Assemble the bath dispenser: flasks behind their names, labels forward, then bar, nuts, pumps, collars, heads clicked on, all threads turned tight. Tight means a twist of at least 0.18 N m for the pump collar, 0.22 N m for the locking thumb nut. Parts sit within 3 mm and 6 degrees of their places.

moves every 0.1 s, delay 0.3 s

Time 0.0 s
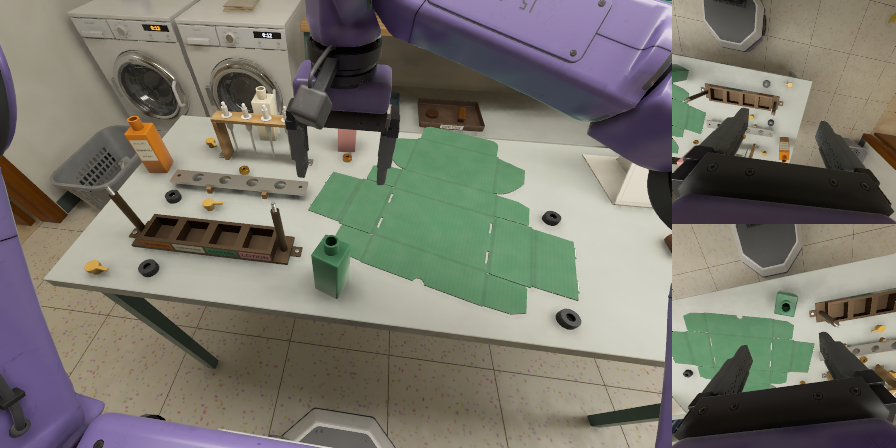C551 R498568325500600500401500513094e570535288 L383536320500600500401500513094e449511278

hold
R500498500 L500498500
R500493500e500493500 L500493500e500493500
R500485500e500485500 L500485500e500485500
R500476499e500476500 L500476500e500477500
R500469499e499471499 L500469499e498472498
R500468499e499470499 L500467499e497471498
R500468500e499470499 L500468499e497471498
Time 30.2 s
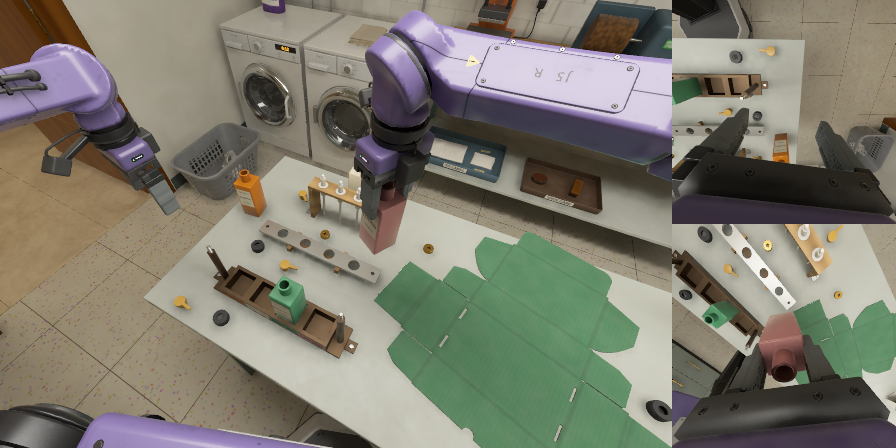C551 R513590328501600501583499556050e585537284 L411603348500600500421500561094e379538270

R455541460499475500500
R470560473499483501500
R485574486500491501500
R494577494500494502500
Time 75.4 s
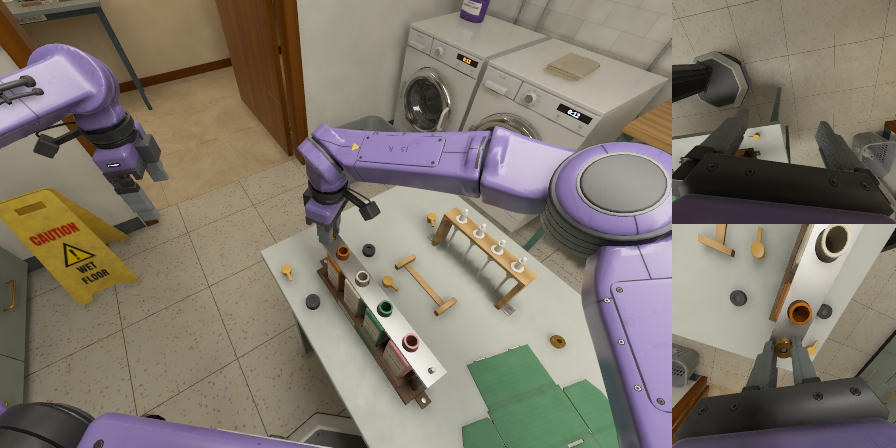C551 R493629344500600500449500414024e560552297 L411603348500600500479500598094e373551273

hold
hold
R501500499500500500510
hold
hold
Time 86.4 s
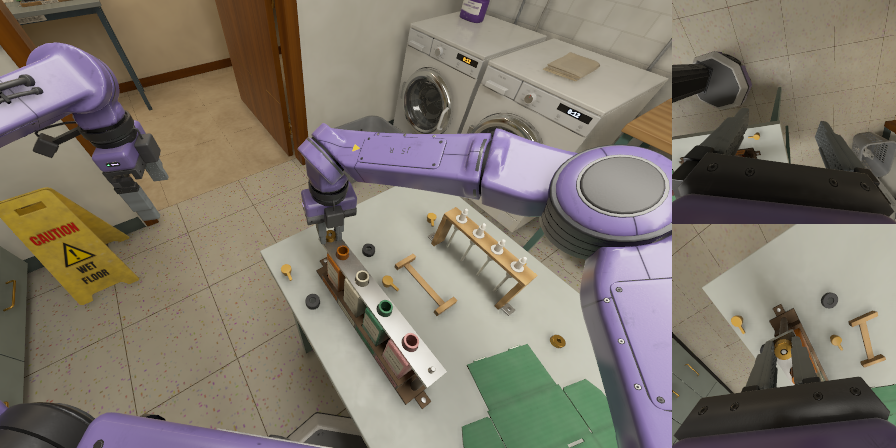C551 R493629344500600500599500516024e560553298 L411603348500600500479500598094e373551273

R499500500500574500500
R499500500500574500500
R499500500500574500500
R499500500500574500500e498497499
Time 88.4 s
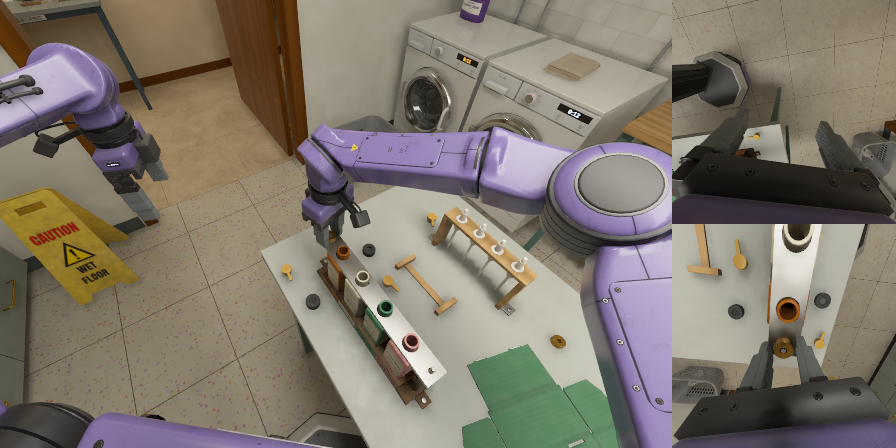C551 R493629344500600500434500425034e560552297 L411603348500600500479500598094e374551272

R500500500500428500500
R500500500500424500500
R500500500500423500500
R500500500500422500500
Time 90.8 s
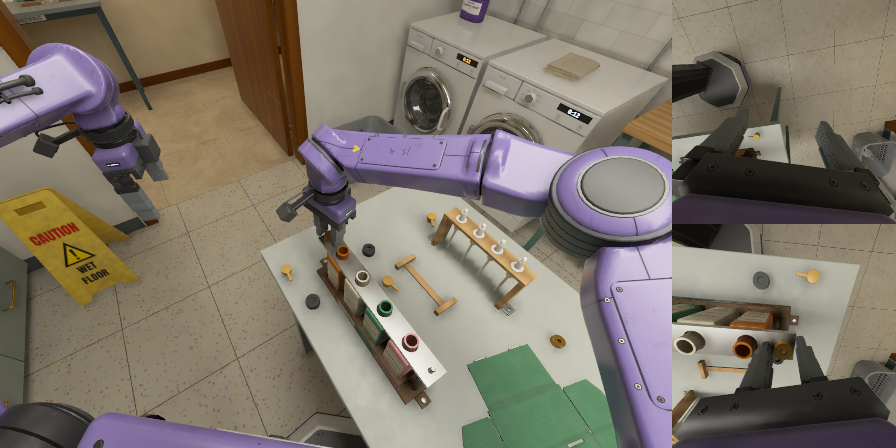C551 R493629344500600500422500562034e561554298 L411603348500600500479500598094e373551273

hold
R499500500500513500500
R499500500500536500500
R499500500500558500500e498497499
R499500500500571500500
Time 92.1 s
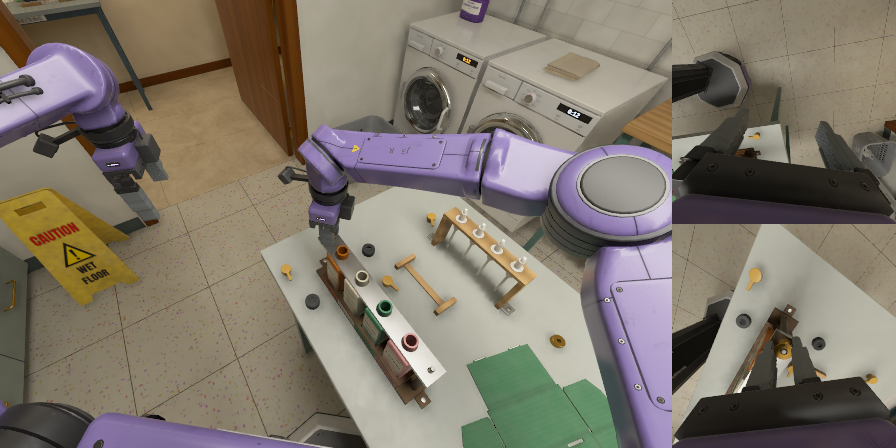C551 R493629344500600500537500593024e560553298 L411602348500600500479500598094e373551273

R499500501500577500500e499498499
R499500501500576500500
R499500501500576500500
R500500501500576500500
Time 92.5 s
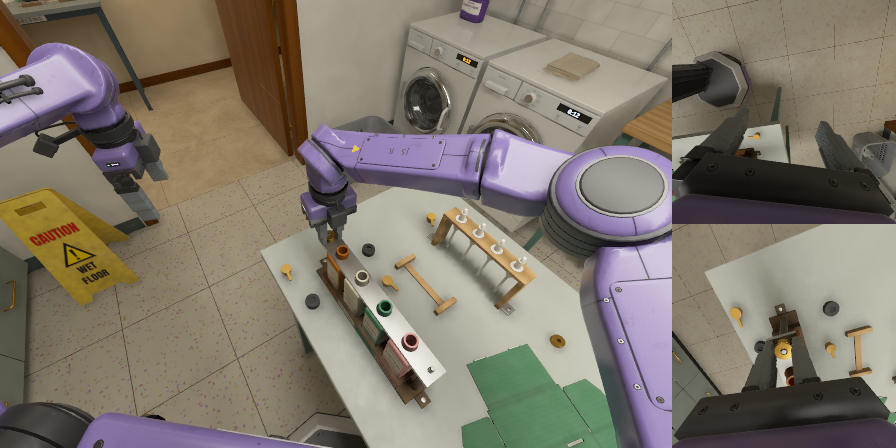C551 R493629344500600500595500532024e560554298 L411602348500600500479500598094e373551273

R500500501500577500500
R500500501500577500500
R500500501500577500500
R500500501500577500500e499497499
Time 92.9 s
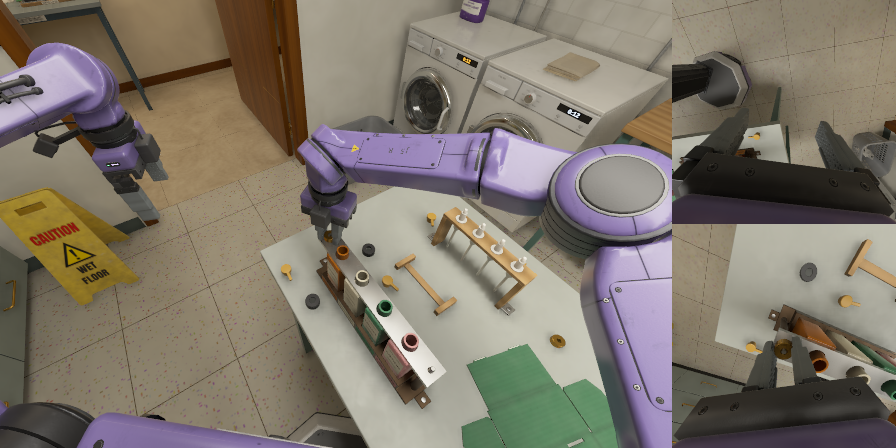C551 R493629344500600500586500449024e560553298 L411602348500600500479500598094e373551273

R499500500500564500500
R500500501500541500500
hold
R501500500500506500500
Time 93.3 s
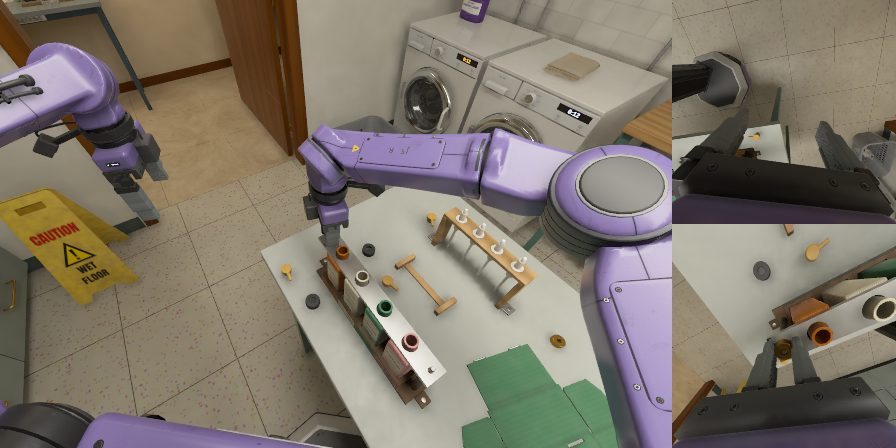C551 R493629344500600500518500402024e560553298 L411602348500600500479500598094e373551273

R501500500
hold
R501500500500504500500
R501500500500520500500
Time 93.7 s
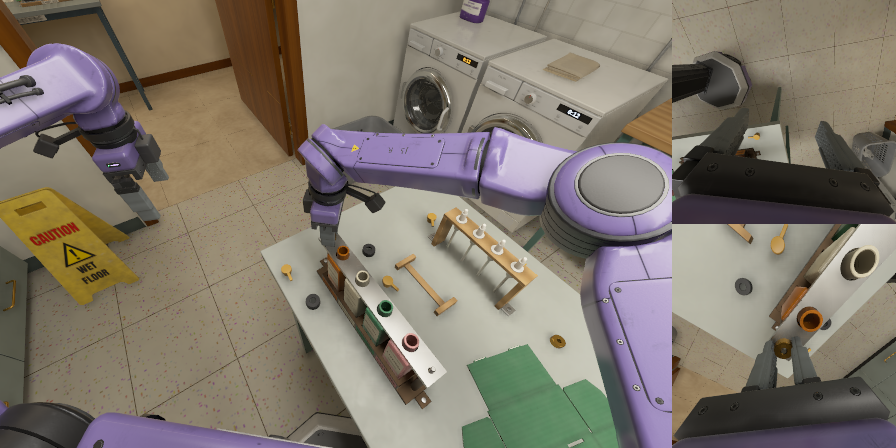C551 R493629344500600500482500402024e560553298 L411603348500600500479500598094e374551273

R500500500500535500500
R500500500500534500500
R500500500500522500500
hold
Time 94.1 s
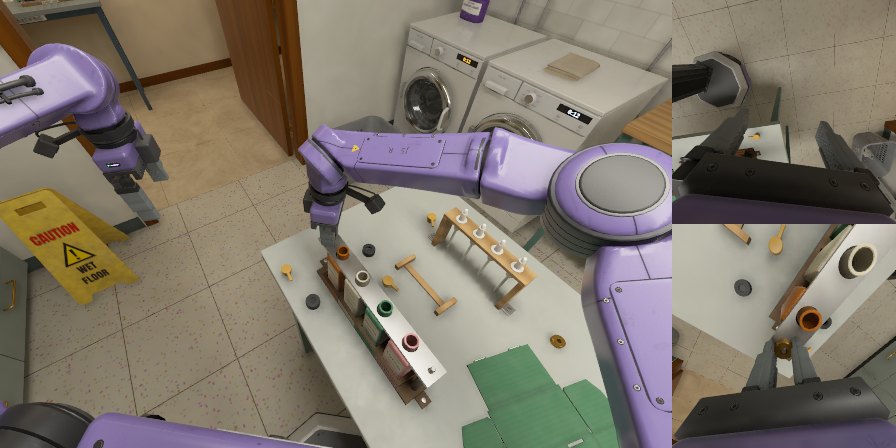C551 R493629344500600500477500403024e560553298 L411603348500600500479500598094e374551273

hold
hold
R500500500500501500512
hold
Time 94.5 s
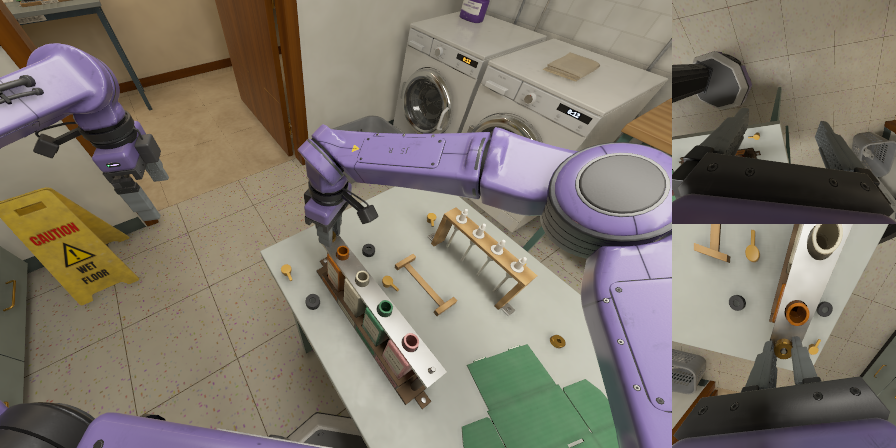C551 R493629344500600500450500413024e560553298 L411603348500600500479500598094e373551273

hold
hold
R500498500
R500487500
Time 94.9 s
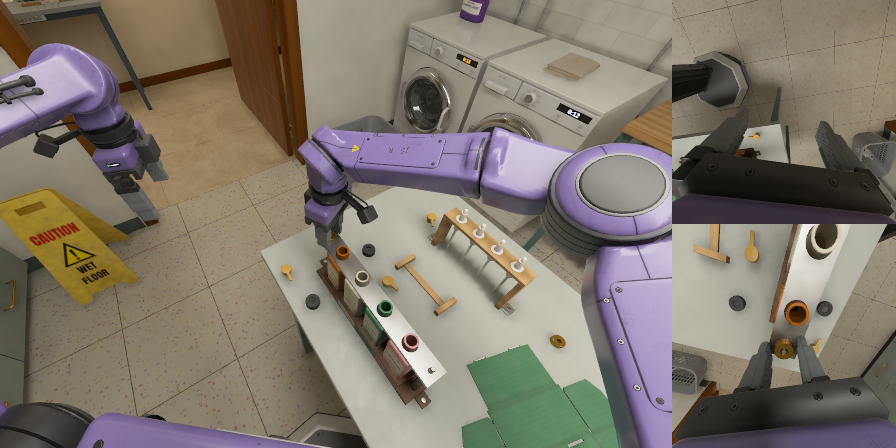C551 R493629344500600500449500414036e560553298 L411603348500600500479500598094e373551273

R500474500500500500540
R500465500500500500540
R500464499500500500540
R500474499500500500525
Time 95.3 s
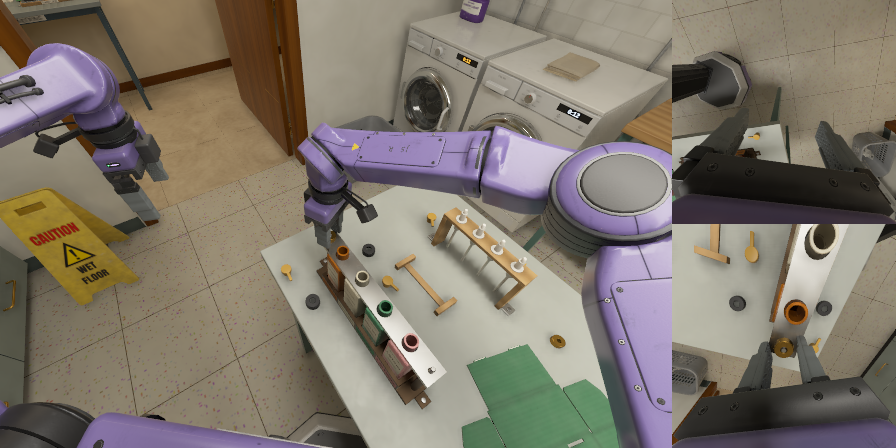C551 R493628344500600500449500414036e560552297 L411603348500600500479500598094e373551273

hold
hold
hold
hold
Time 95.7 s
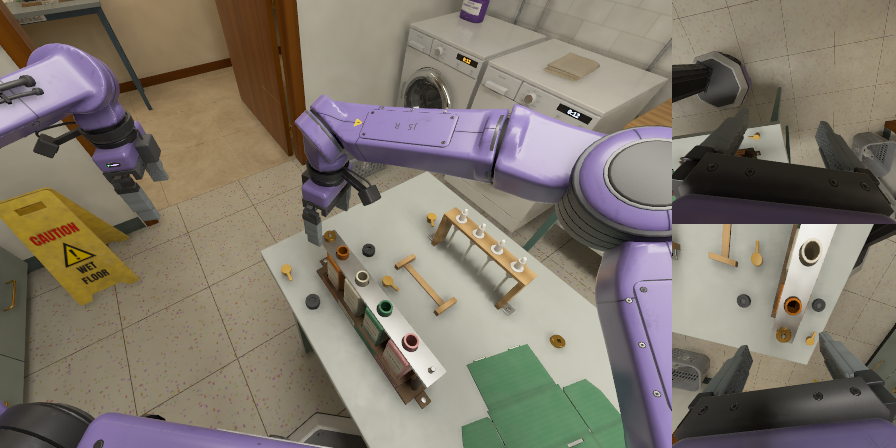C551 R493617344500600500449500414094e560547296 L411603348500600500479500598094e373551273

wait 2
B496500500
B484500500
B467500500
B453500500
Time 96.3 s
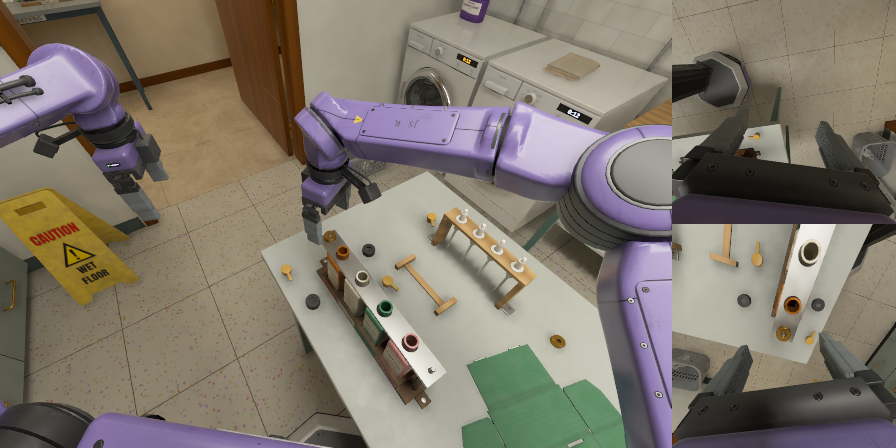C551 R493617344500600500449500414094e560547295 L411603348500600500479500598094e373551273

B446500500
B446500500
B454500500
B469500500
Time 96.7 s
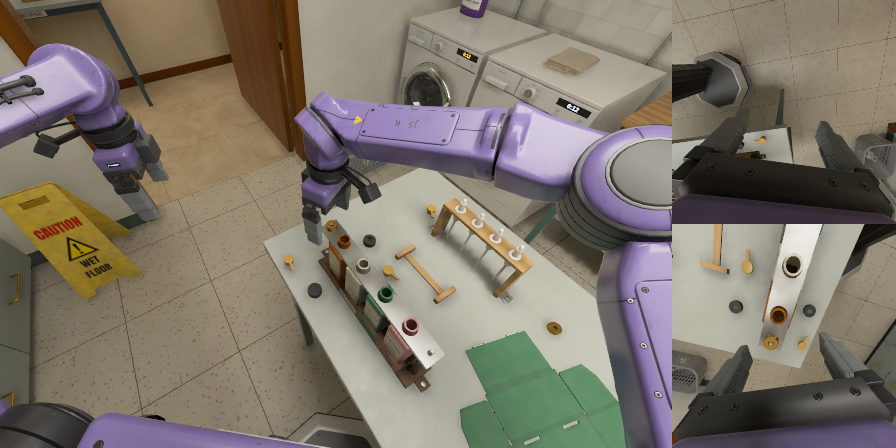C551 R493617343500600499449499414094e560546293 L411603347500600499479501598094e373551270

hold
hold
hold
R501501502
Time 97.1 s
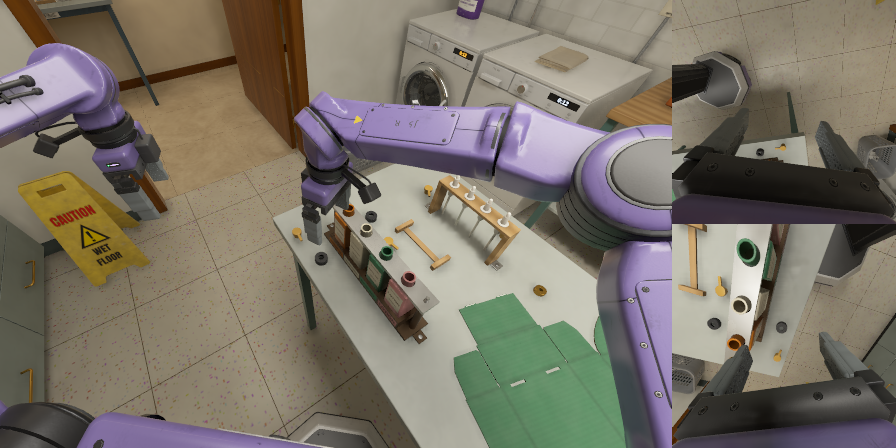C551 R493616344500600501449501414094e560547296 L411602348500600501479499598094e373551274

hold
hold
hold
hold
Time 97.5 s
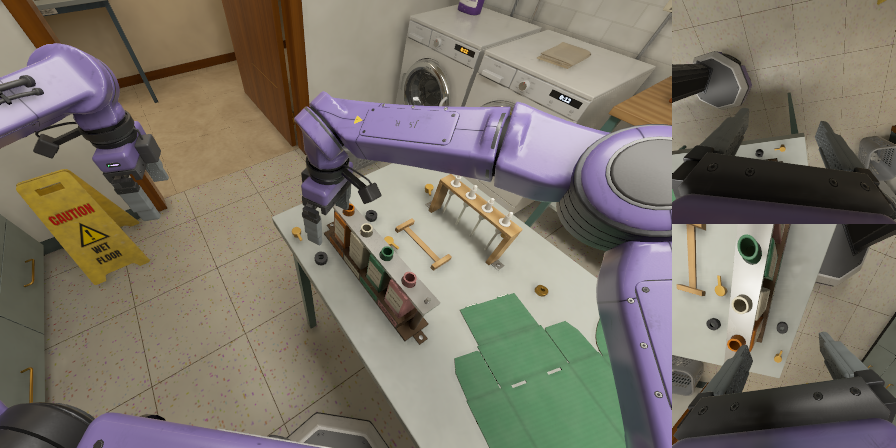C551 R493617343500600500449500414094e560546294 L411603347500600499479501598094e373551271

R502501501500498500500
R513500499500491500500
R527499496500480500500
R547499494500466500500
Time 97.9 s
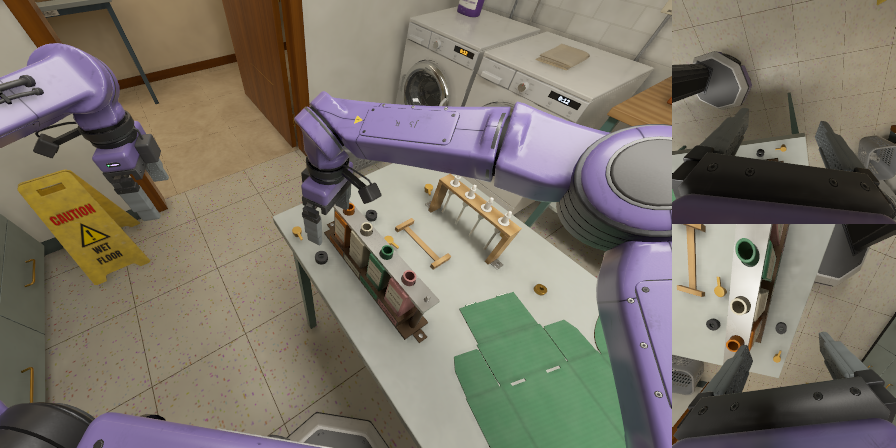C551 R493617344500600500449500414094e560547295 L411603348500600500479500598094e373551273

R563500493500454500500
R574500492500446500500
R578500491500443500500
R579500490500441500500
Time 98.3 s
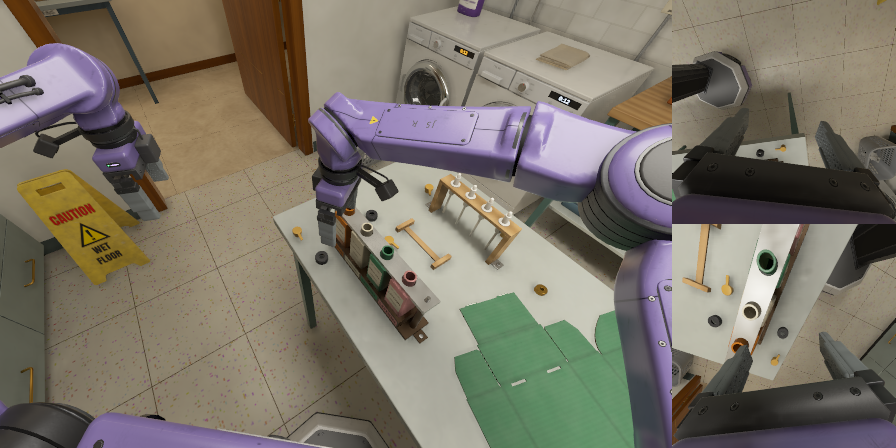C551 R500617343500600500466500406094e567546294 L411603348501600500479500598094e374551273

R579499490500441499500
R580500491500440499500
R580500491499441499500
R580500491499441499500
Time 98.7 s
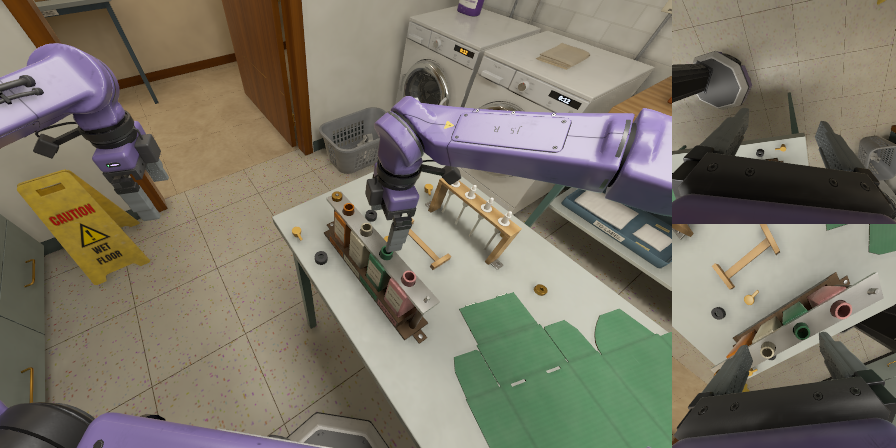C551 R524617340499600500527501404094e587544287 L411603348500600500479500598094e373551272

R580500491499441499500
R579501491500441499500
R578504491500440499500
R575509491500441499500
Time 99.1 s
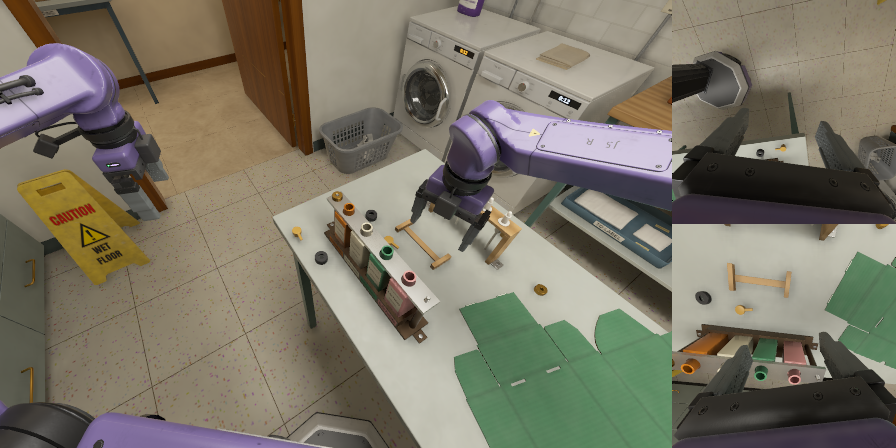C551 R550617337499600500581501442094e604544275 L411603348501600500479500598094e373551273

R573515492500441499500
R570522493500441499500
R567529493500441499500
R563537493500441499500
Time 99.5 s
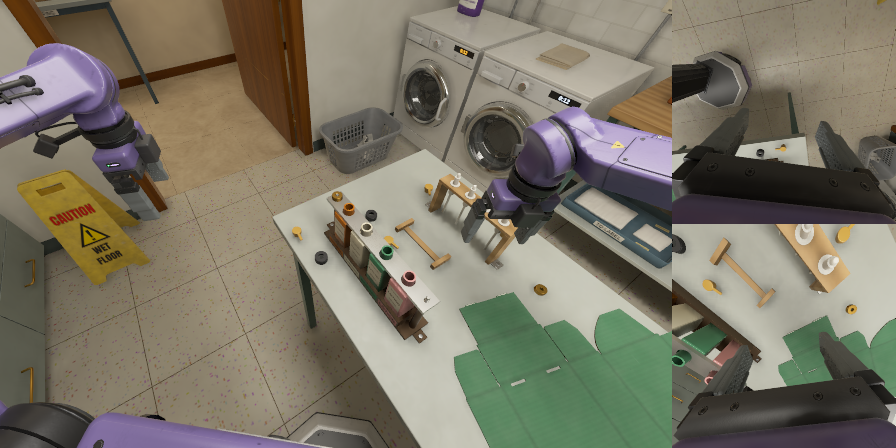C551 R576618334500600500600500506094e616547262 L411603348500600500479500598094e373551273

R559543493500441499500
R555550494500441499500
R550552495500444499500
R540547495500453499500
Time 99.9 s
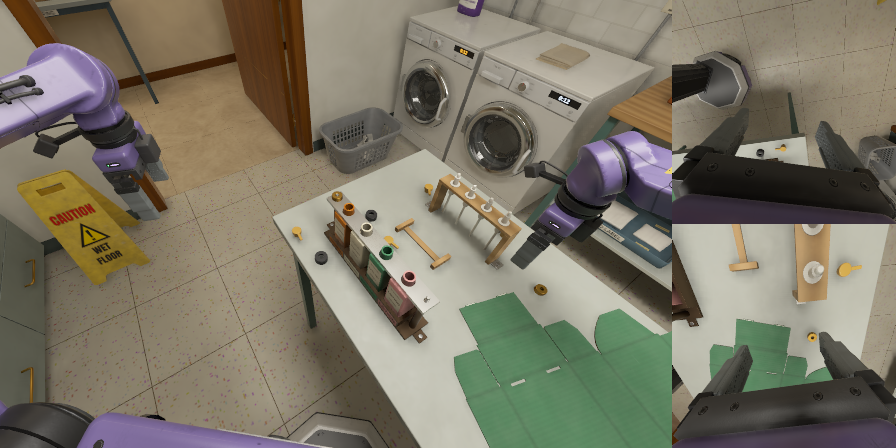C551 R595625332500600500580500560094e623553254 L411603348500600500479500598094e373551273

R530536496500464500500
R518521498500478500500
hold
hold
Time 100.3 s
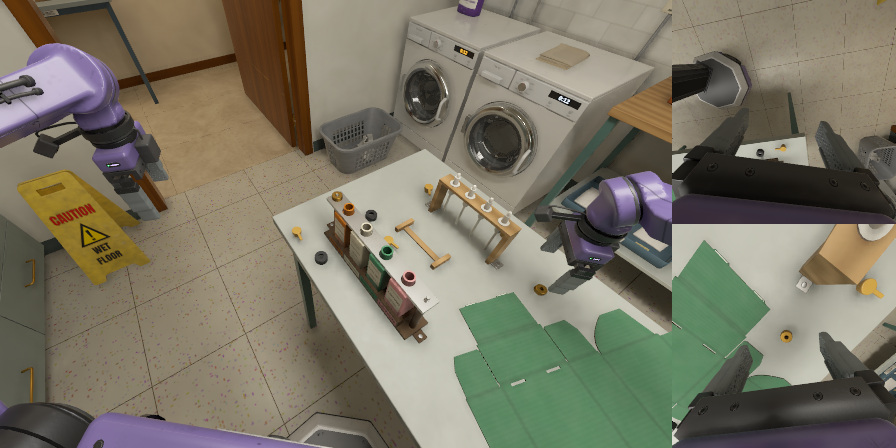C551 R613641330500600500526500596094e625559252 L411603348500600500479500598094e373551273

hold
hold
R499509499500500500463
R499519499500500500460
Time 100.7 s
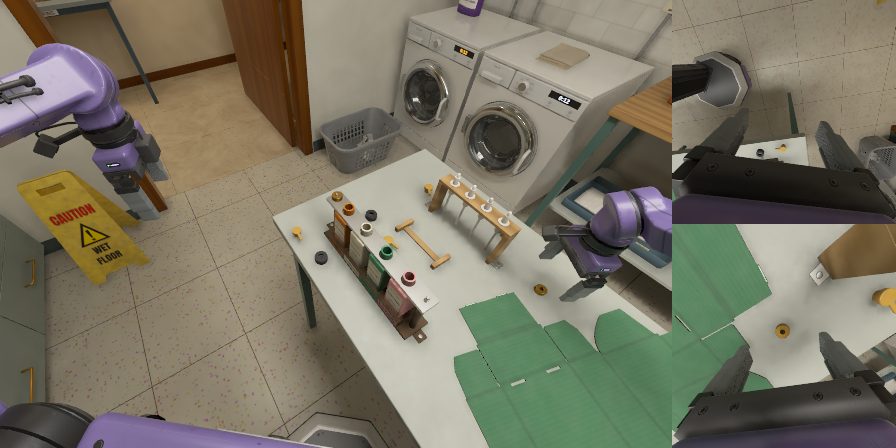C551 R619648330500600500501500600094e625561252 L411603348500600500479500598094e373551273

R499530498500500500464
R499535499
R499534499
R499528500
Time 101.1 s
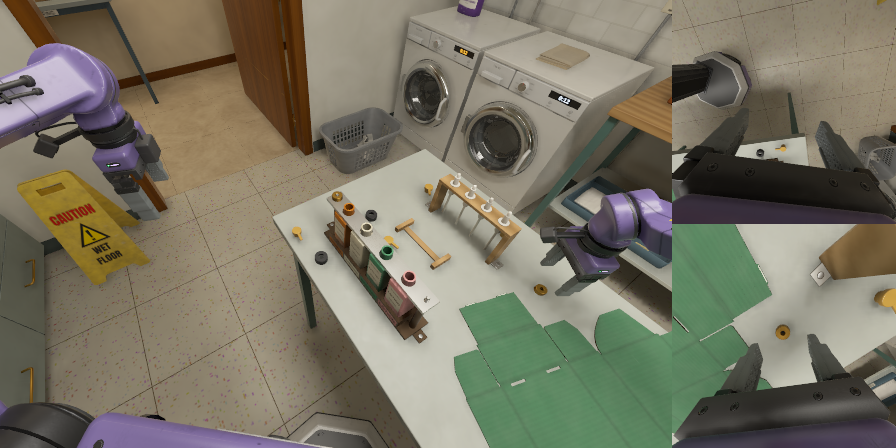C551 R619650329500600500501500600054e625562253 L411603348500600500479500598094e373551273

R499517500
R500508500
hold
R500500500501500500460
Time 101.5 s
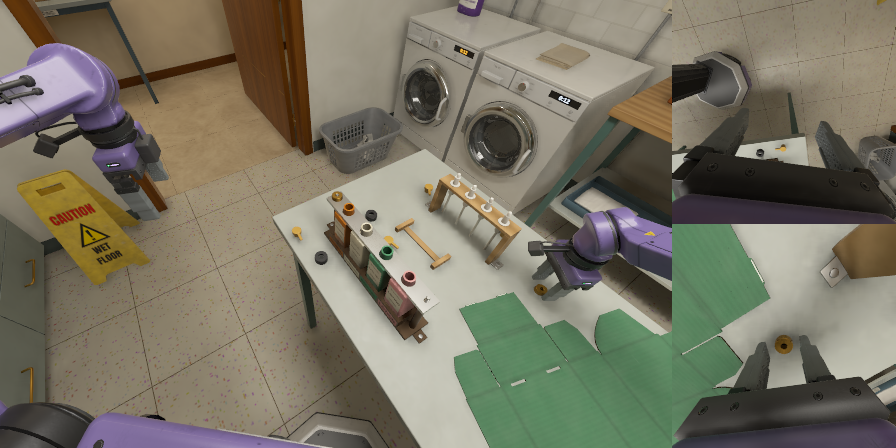C551 R619660329500600500501500600043e624565256 L411603348500600500479500598094e373551273

R500500500501500500460
R500500500500500500476
hold
hold
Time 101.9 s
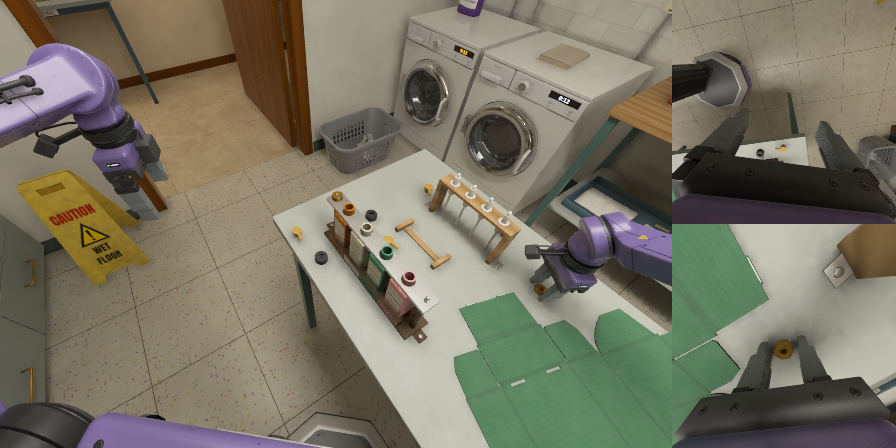C551 R619663329500600500501500600038e624566257 L411603348500600500479500598094e373551273

hold
R499488499500499500500
R498475499500496500500
R492455498501486500500
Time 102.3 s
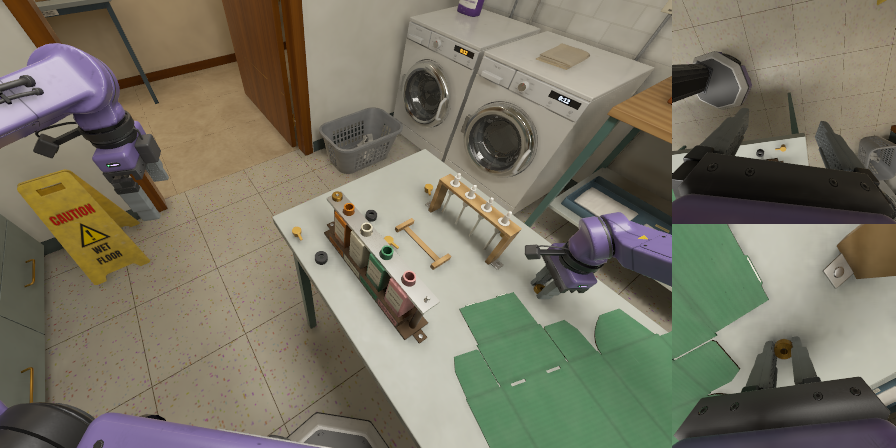C551 R619663329500600500501500600024e624566257 L411603348500600500479500598094e373551273

R485439496500475500500
R478426494500465500500
R473420493499459500500
R463422490499453500500
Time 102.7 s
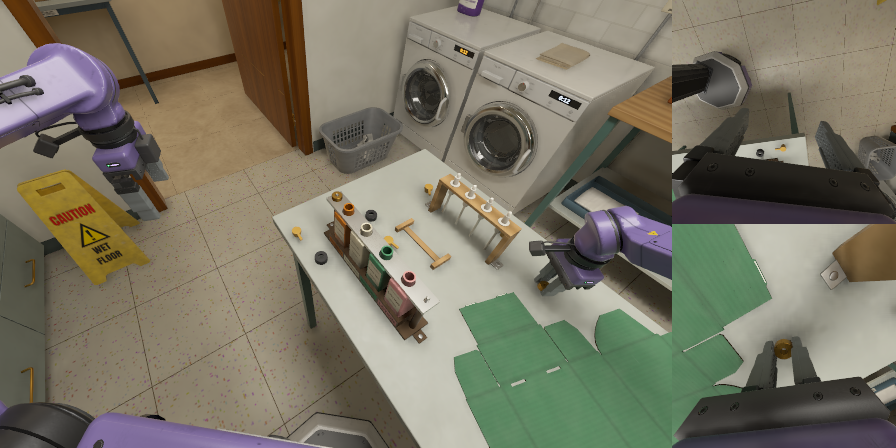C551 R618657329500600501496499600024e625564254 L411603348500600500479500598094e373551272

R451430487499450500500
R437446483499448499500
R425462480499449499500
R417479478499451500500
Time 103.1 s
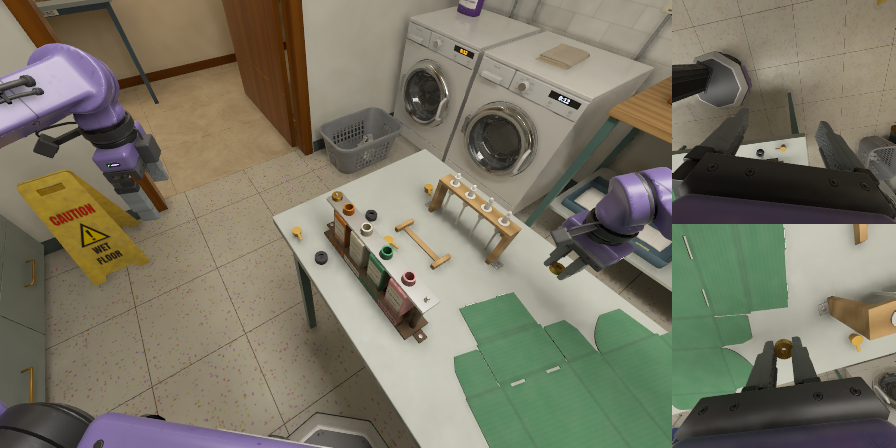C551 R610632327500600501455499589024e626556247 L411603348500600500479500598094e373551273

R413490478499453501500
R412497477499455501500
R412500477500455501500
R413501476500456501500
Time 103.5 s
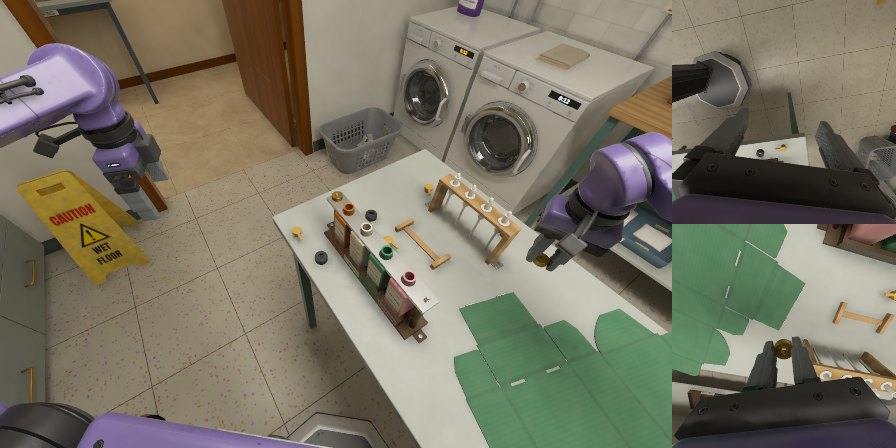C551 R588617321501600501414500551024e623549247 L411603348500600500479500598094e373551273

R416501477500458501500
R429501481499465501500
R445501485499473501500
R467501491499484502500
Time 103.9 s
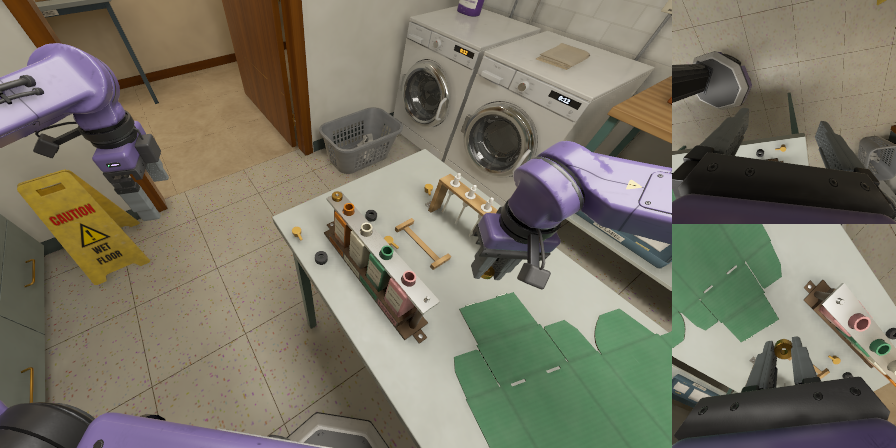C551 R559617314501600501400501502024e616541256 L411603348500600500479500598094e373551273

hold
R495500498500497501500
hold
hold
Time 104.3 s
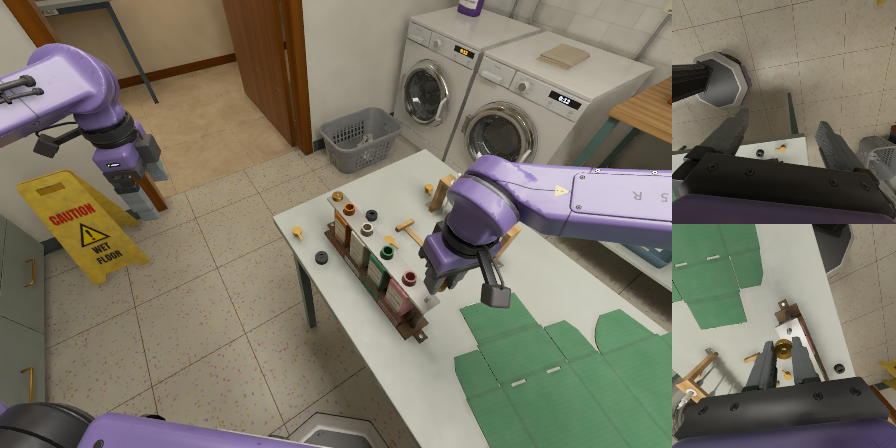C551 R540617309501600500405501469024e608537266 L411603348500600500479500598094e374551273

hold
hold
R501509499
R501518498
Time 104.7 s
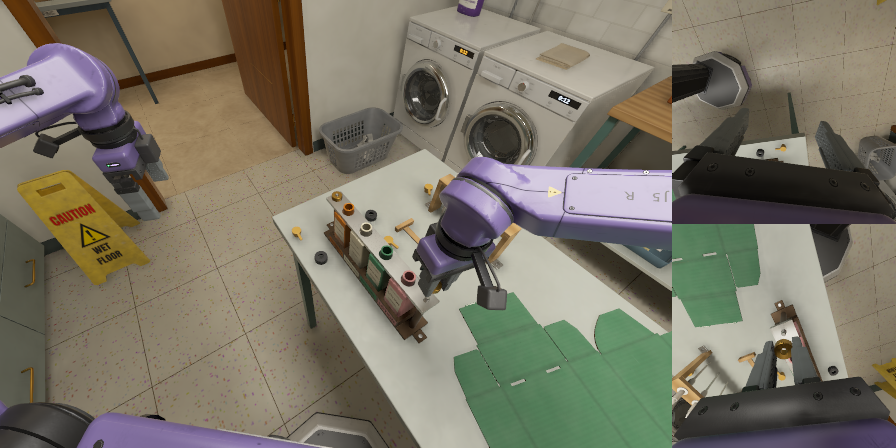C551 R538617308500600500406500466024e607537267 L411603348500600500479500598094e373551273

R501525498
R501524499500498500500
R500519499500487500500
R500513499500476500500
